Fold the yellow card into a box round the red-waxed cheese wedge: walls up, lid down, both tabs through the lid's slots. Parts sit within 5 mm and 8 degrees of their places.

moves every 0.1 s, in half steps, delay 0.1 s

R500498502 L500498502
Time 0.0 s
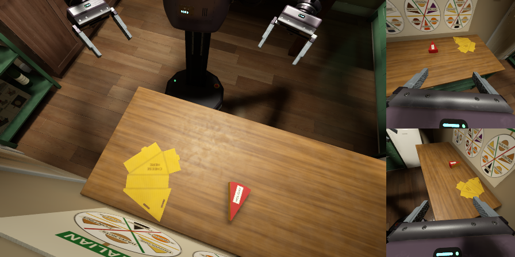C568 R442606368556561445439486422110e376604463 L569609362452559435419500559110e634598470

B504497504
B514491514
L498500500 B528483528
B539477539
B545473545
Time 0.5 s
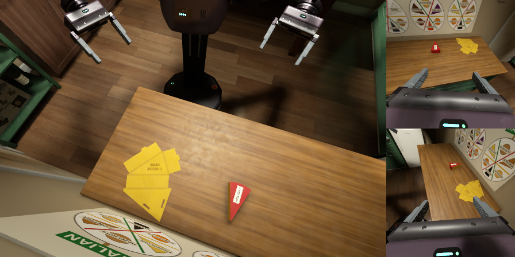C568 R443605358559561448444485419110e372604451 L570608360456558432416500554110e630598469

B546473545
B542475541
B533481532
B520489520
hold
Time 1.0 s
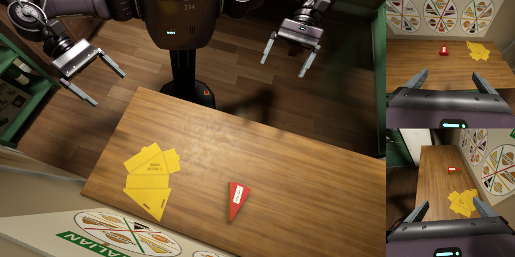C568 R445607326567561458456487411110e362604409 L570609347467559427409500541110e614598467

hold
hold
hold
hold
hold
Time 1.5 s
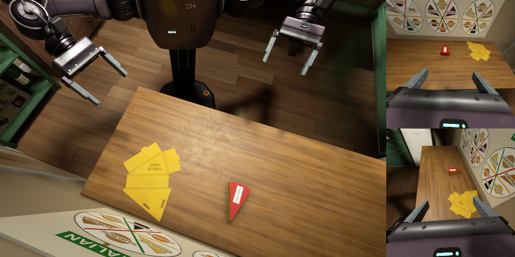C568 R446606327567561458457486411110e362604406 L572608349467559426409500541110e613598467

R500500502
hold
hold
hold
R500498500 L500498500
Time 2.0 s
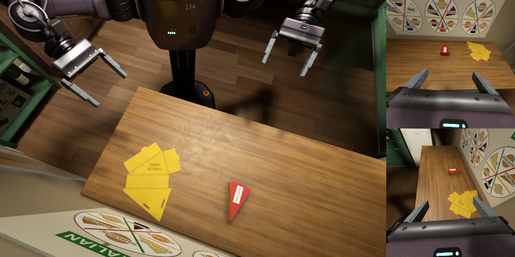C568 R446606327567561458457486411110e362604406 L571609349467559426409500541110e613598467

R500490500e500490498 L500490500e502490496
R500476502e500476498 L500476502e500476498
R500464504e500466498 L500462504e500464498
R500452504e503460494 L500452504e503460494
R500452504e503460492 L500452502e505462492
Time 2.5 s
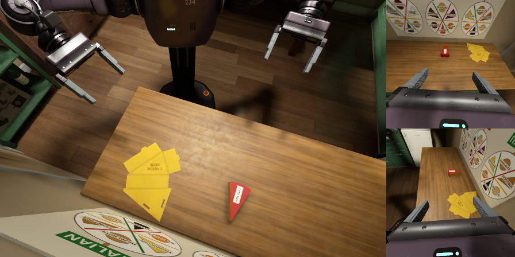C568 R446600327567561458457486411110e362600406 L571602348467559426409500541110e613594467

R500458502e503462494 L500458502e503462494
R500462500e500462496 L500460502e502462496
R500460502e500460498 L498460504e500460498
R500460504e500460500 L498460504e500460498
R500460504e500462498 L500462504e502462498
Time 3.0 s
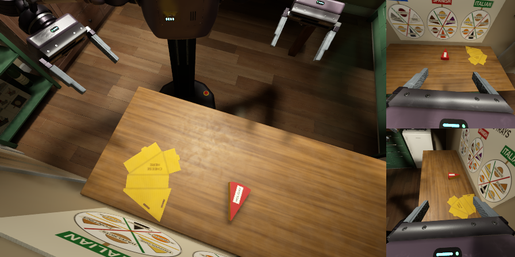C568 R446588327567561458457486411110e362589405 L571591348467559426409500541110e613583466

R500456502e500458498 L500458502e502458496
R500458502e500456500 L500458502e500454498
R500456502e500456500 L500456502e500454498
R500458502e500458498 L500456502e500456498
R500464502e500460500 L500464502e500460500
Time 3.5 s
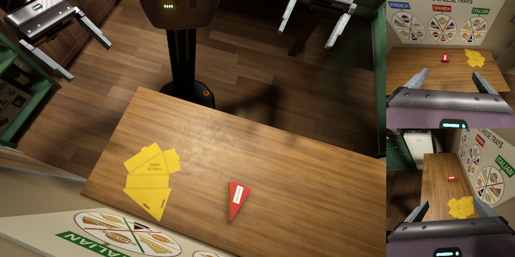C568 R446577327567561458457486411110e362577405 L571579348467559426409500541110e613572466

R500476504e497468506 L500478502e498466504
L500490502
hold
hold
hold
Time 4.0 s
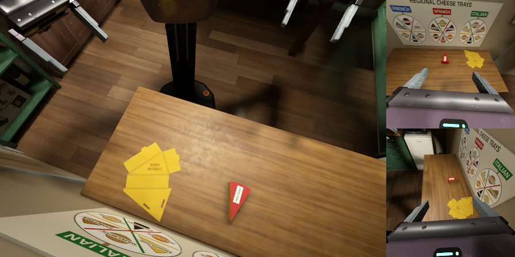C568 R446573327567561458457486411110e362571406 L571575348467559426409500541110e613565467

hold
R500498502 L495518487502498500500
L489540467504496498500
L485560450506494499500
L484570440508492499500
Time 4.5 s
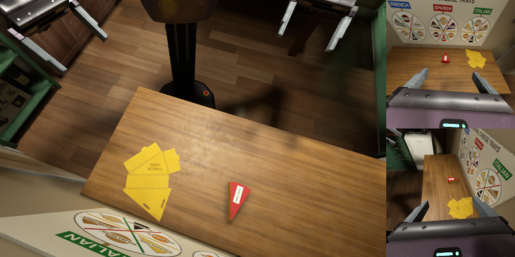C568 R446573327567561458457486411110e362571406 L570581343469561427408500539110e615564463

L484574438508492499500
L482574440508492499500
L481574442506492499500
L481572442506492497500
L481574442508492497500
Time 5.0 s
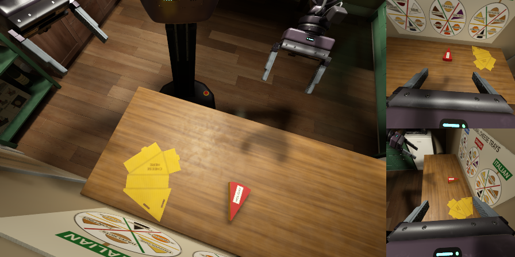C568 R446573326567561458457486411110e362571406 L565602326475567430405498532110e621572438

L482574440508492499500e492552413
L484574438506492499500
L482572440506492497500
L481572442506490499500
L484572440506490499500
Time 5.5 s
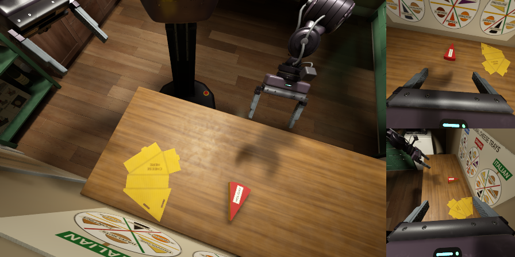C568 R446573327567561458457486411110e362571406 L560623308481572434403498525110e618586414

L484572438506492499500
L482572438506492497500
L484572438506492497500
L484572438504492498500
L484572440504490498500
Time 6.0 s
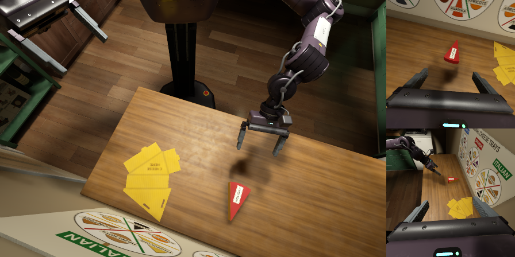C568 R446573326567561458457486411110e362571406 L555644291488577438402498517110e608597397

L484570440506490499500
L484570438506490499500
L486568440504492498500
L489556451504492498500
L493538463502494498500
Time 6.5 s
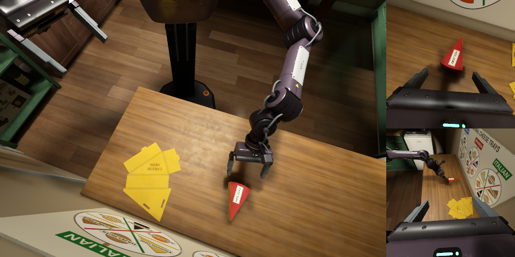C568 R446573326567561458457486411110e362571407 L550665274494581442400499509110e593605383

L498518480
L501504494500498500500
hold
hold
hold
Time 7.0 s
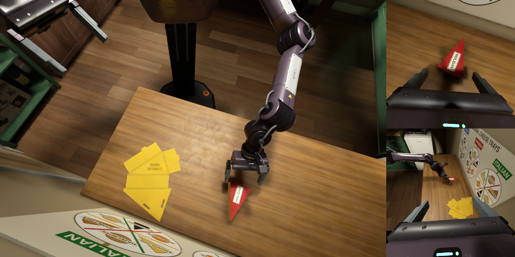C568 R446573327567561458457486411110e362571407 L549669270496582443400500506110e587606378

hold
hold
L504496504
hold
hold
hold
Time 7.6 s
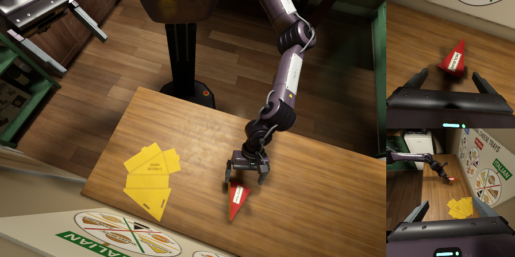C568 R446573327567561458457486411110e362571407 L549668270496582443400500506110e587606378

L501520492
L500542482
L498552478
L498550478
L500542480
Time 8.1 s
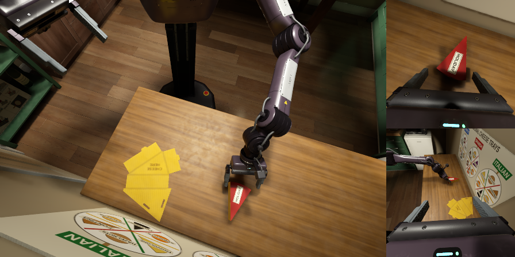C568 R446573327567561458457486411110e362571407 L549676267496582443400500506110e583607376

L502528484
L501514492
hold
hold
L502496502498500500496
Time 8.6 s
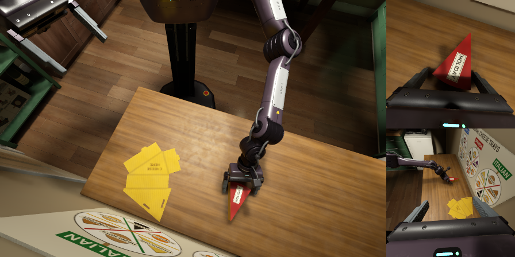C568 R446573327567561458457486411110e362571407 L549683263496582443400500507110e576608373

L502498502
L502498504500500500496
hold
L502498502
L502498502500500500496
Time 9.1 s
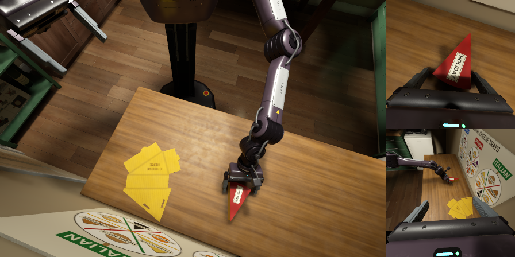C568 R446573326567561458457486411110e362571407 L549683263496582443400500507106e577608373

hold
L500498502500500500496
hold
L502498504500500500496
hold
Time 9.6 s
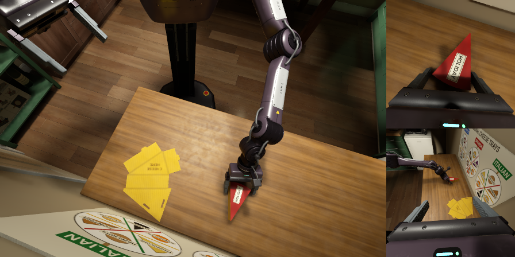C568 R446573327567561458457486411110e362571407 L549683263497582443400500507098e576608373

L502498504500500500496
hold
L502498502500500502496
hold
L502498502500500500496
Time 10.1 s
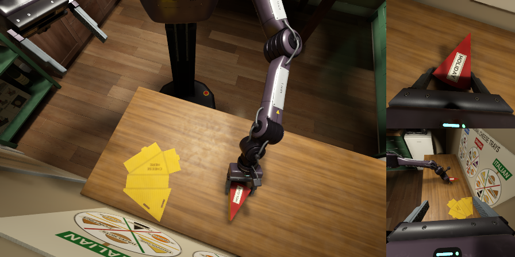C568 R446573327567561458457486411110e362571407 L549683263496582443400500507086e576608373

hold
L502498504498500500496
hold
L502498504500500500496
hold
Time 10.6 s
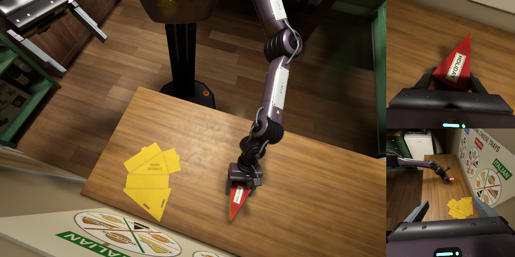C568 R446573326567561458457486411110e362571407 L549683263496582442400500507080e577609373

L502498502500500500496
L502498502500500500505
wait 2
R500528500504504502500 L496470504500504500500
R498562498508508503500 L489442505500510500500
R498586500508512503500 L471426509500518500500
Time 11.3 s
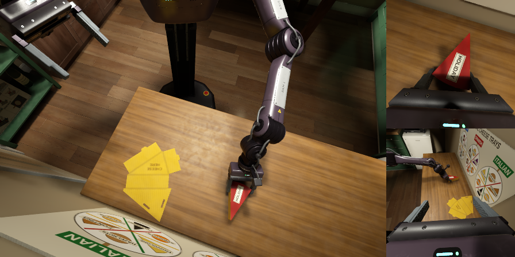C568 R446577326565563458455488412110e362571407 L548680263495582443400500509079e577608373

R496598500510514505500 L450430519500524500500
R496606498510514505500 L423454527498528500500
R496608496510516505500 L407484529498528502500
R495608493510516505500 L396504532500528502500
R495604493510516505500 L396504532500528500500
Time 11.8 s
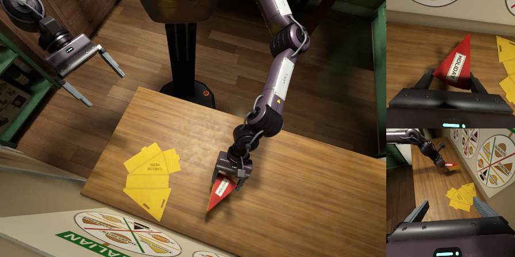C568 R444605324557569456444494418110e360574413 L529669268482582445405500532079e580604373

R496604496510516505500 L396504534500530500500
R498604498508516505500 L398502534498530502500
R496604498508516505500 L400502535498528502500
R496604496508516505500 L398504534500528502500
R496606496508516505500 L398504534500528500500
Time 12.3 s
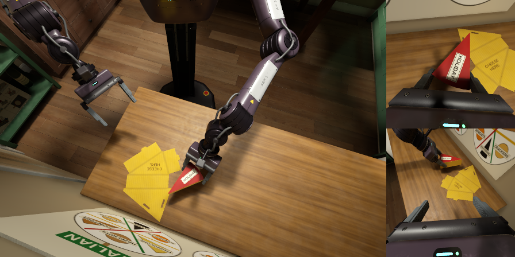C568 R443635322547576454432498427110e361577411 L501671277467582452418500557079e572606370

R496606496508516505500 L400502535500528500500
R496604496508516505500 L400502535500528502500
R496600496508516505500e514526461 L404502533500528502500
R498584498506514505500e513526467 L421500529498524500500
R498560498504512504500e512526475 L442498523498520502500
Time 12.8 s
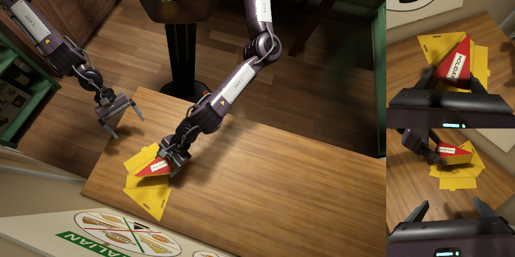C568 R441664320537581454422500438110e363584403 L473673286456582463436500577079e557606366

R500532502e507514485 L470498515500512502500
R502510502 L491496509
R504498502500502500500 L502496504
hold
hold
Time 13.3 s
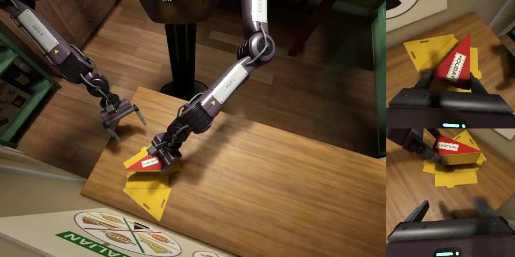C568 R441671320534582454419500442110e365587400 L467673288453582466441500581079e552605365

hold
hold
hold
R504496504
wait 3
L502514502
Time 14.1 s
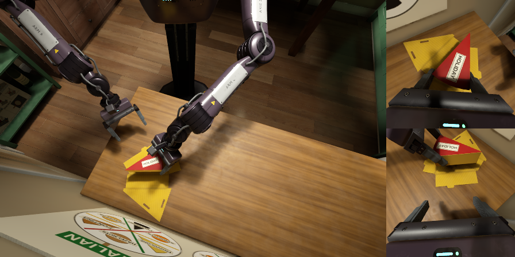C568 R441670320534582454419500441110e365587400 L467673288453582466441500581079e552605365

L502530500
L502536502
L502530502
L504524502
L502516502498500500520
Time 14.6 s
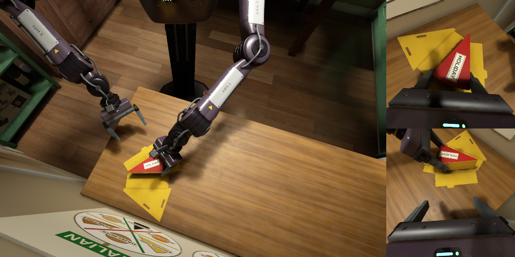C568 R441670320534582454419500441110e365587400 L467681288453582466441500581079e550607366

L502506504
hold
L502500504
hold
hold
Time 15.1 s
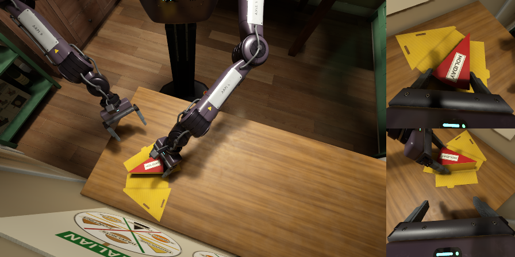C568 R441670320534582454419500441110e365587400 L467683288454582466441501581096e549608366

hold
hold
R507502495500500500491 L504474502
R513508485500500500476 L506450505500502502490
R518512478 L515436509500506500500
R523516472498500500460 L531440515502512500467
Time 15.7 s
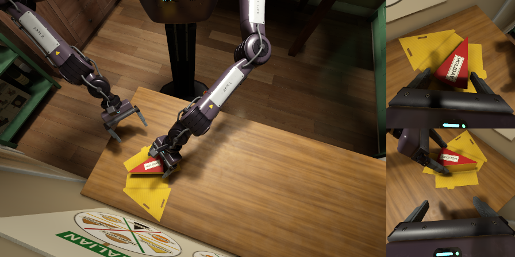C568 R442671319534582454419500441110e366588398 L467678288453581466442501581099e551607365

R525518468498500500460 L550458525500522500500
R525518466500500500460 L565484532500528500460e555496509
R525516468500500502471 L569512535502530500460e547504513
R521514472498500502477 L561534532502530500471
R514512479 L540542522500520500500
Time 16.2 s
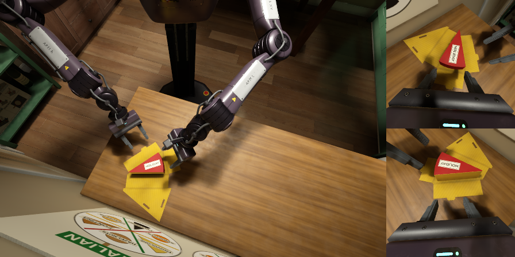C568 R449676310534582454419500441055e371594389 L481671294447582476460500591061e566604367

R509508487 L519542514500510500500
R507504495 L505526507500504500500
L502508504500502500500
hold
hold
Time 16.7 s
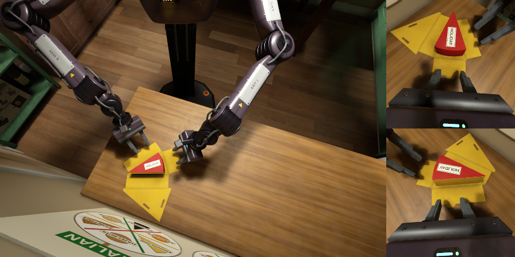C568 R451679306534582453419500441046e374596386 L486679297445582483470500595046e568606368

R502498502
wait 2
R502514502 L502514502
R504530502502500498500 L502530502
R502530500 L500532504
R502520498500500500494 L500522502500498500493
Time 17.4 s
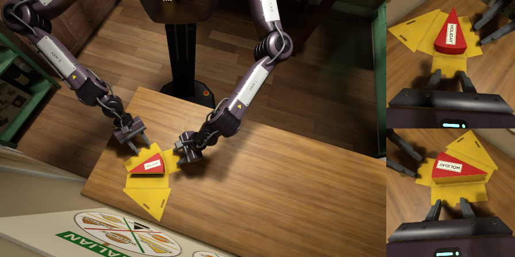C568 R451682306534582454419500441046e375597385 L486682297445582483470500595046e566607368

R504512500 L500510502
R504502500 L498502502
hold
R506502501
hold
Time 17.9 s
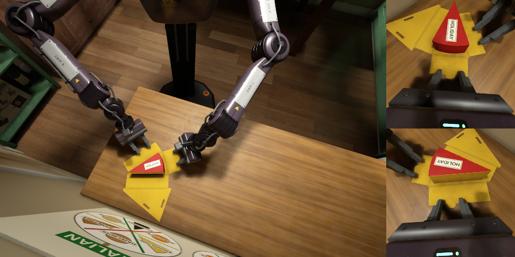C568 R451685305534582454419500441040e376599384 L486685297445582482469500595039e565608368

R504502500500500500494 L500502502500500500494
hold
R502502500500500500494 L500502504500500500494
hold
R502502500500500500494 L500502502500500500494
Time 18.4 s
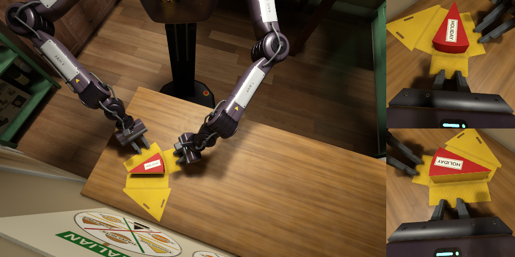C568 R452685305534582454419500441028e376599384 L485685297446582482469500595027e565608368

hold
R502502500500500500494 L500502502500500500494
hold
R502502500500500500494 L500502502500500500494
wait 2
R505498509 L503498510
R510494521 L508494521
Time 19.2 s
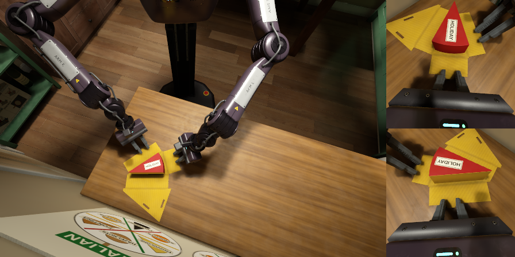C568 R452685305534582454419500441025e376599384 L485685297446582482469500595025e565608368

R514492538 L514492540
R519490550 L519490552
R523488558 L522490560
R524490563 L522490564
R524490563 L522490562
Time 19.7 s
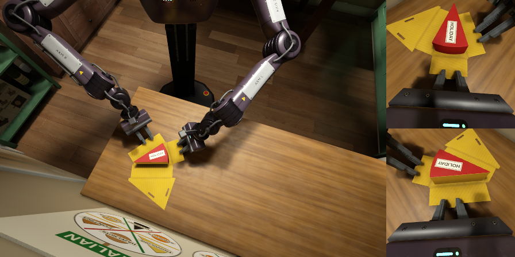C568 R456683317533582454419500442025e373598388 L490684309446582482468500595025e576610374

R524488561502498500500 L520488560502502500500
R521488552504498500500 L517488554504502500500
R520486542506498501500 L514486546504500498500
R517482528508498501500 L507484531504500498500
R513478513508500503500 L500480516506502497500
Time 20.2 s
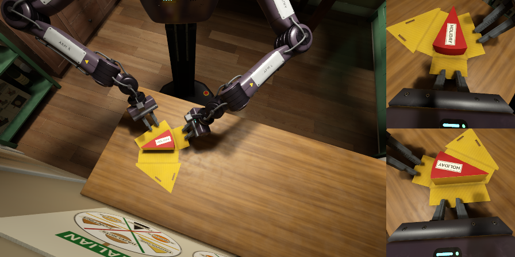C568 R461681331533584457419502441025e371598391 L495681323447583484468498595025e587610381

R512476501508500503500 L493478505505502494500
R511478491506498503500 L488478501503500494500
R511482489500500502500 L484482500498500496500
R513486491496500504500 L482486500494502495500
R513486493 L484488500496502496500
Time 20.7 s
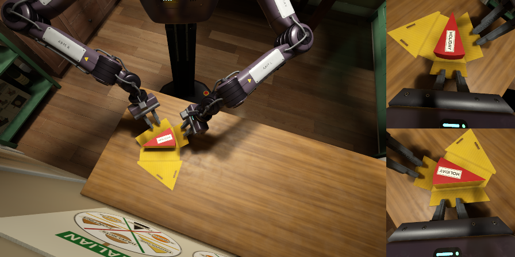C568 R463676330530587461419501441025e374597386 L493676323452586486469498595025e586608378

R511488493500500502500 L486490501498500496500
R507492495502500500500 L490494499
hold
R504496498 L498500502
hold
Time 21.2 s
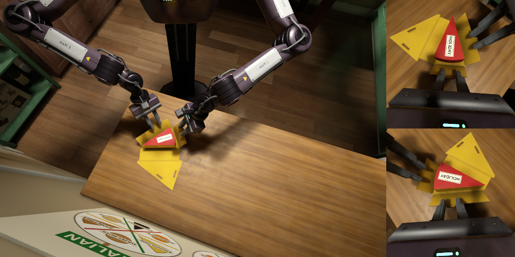C568 R465675329528588461419500441025e376597384 L491674323455588484469501595025e583607376

hold
R502498500500500500515 L498500502500500502515
hold
hold
hold
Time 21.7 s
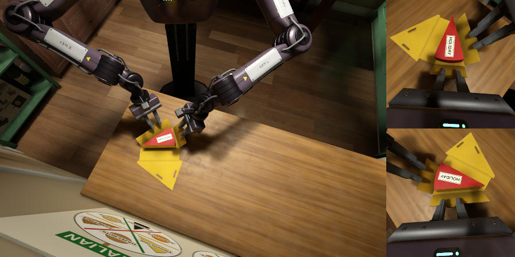C568 R465674329528588461419500441029e376597383 L491674323454587484469501595031e584607376

hold
hold
L502496502500500500511
R502494500498498498500 L508482503498492502500
R504486498498494498500 L512468505496482504511
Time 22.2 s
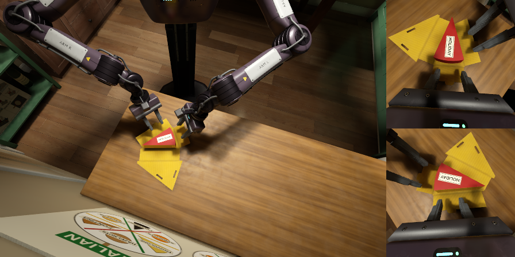C568 R465674329529588461419500441040e376597383 L490674323454587484468501595051e583607376

R506480497498490498500 L507474511495474506500
R507478493498488498460 L498486516493468507508
R507478489496488498500 L492500521491466507500
R507476487496488498500 L488510523491466507509
R507482485496486498500 L486514523493466507500
